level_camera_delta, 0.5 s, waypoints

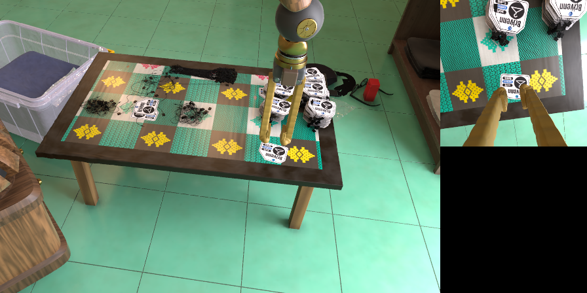R 172 666 714, 0 100 0, 99 0 -12, 27. Camera 737, 3 71 71, 100 -4 0

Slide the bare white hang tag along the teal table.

R504531514500500500500
